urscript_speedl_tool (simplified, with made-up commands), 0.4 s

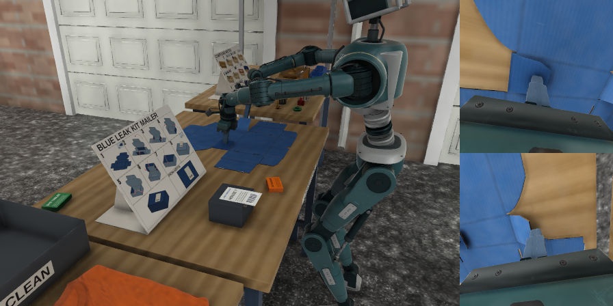R 80 608 1777, -19 98 -6, 36 13 92, 0. L -24 643 1531, -8 98 20, 40 -16 90, 0. Base. Camera 666, 0 42 91, 100 1 0

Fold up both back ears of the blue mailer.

right: speedl(in_tool([0.002, -0.138, 0.000, 0.00, 0.00, 0.00]), a=5)
right: rq_move(255)
left: speedl(in_tool([0.000, 0.000, 0.000, 0.00, 0.00, 0.00]), a=5)
left: rq_move(254)
set_base([0.000, 0.000, 0.000])
